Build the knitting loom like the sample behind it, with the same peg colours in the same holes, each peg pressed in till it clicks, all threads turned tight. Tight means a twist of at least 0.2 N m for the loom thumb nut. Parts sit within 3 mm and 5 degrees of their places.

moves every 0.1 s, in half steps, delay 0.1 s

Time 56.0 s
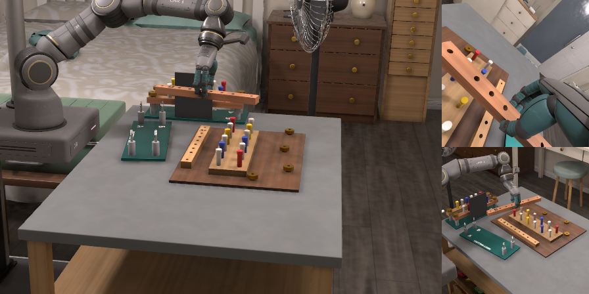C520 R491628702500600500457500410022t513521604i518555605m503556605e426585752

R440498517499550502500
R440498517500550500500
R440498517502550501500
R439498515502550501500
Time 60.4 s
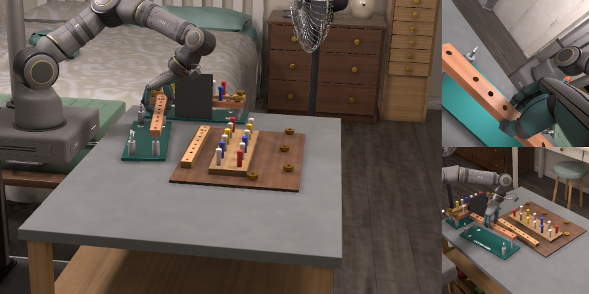C520 R461645711499600503400499499022t513521604i518555605m503555605e424585757

R503500499
R505500498
R507502499
hold
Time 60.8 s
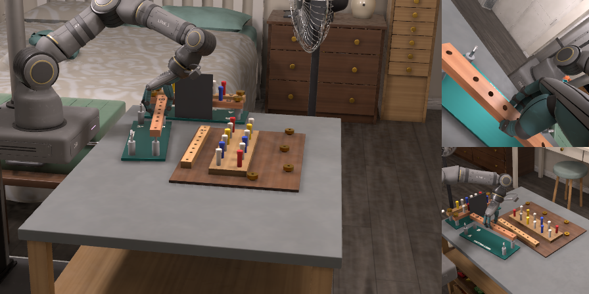C520 R461645711499600503400499500022t513521604i518555605m503555605e425585757

R503502499t501510498
R501502498
R498502499
hold
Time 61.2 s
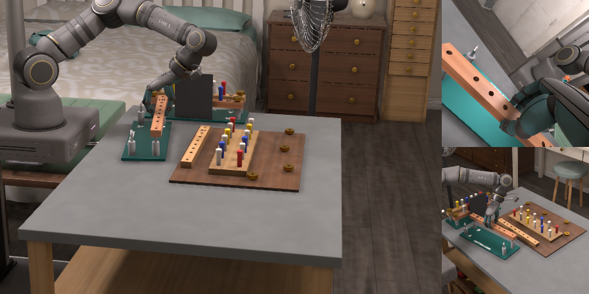C520 R461645711499600503400499500022t513522604i518556605m503556605e425586757

R498500499
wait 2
R498502499
R498506499498500499500
R498512499
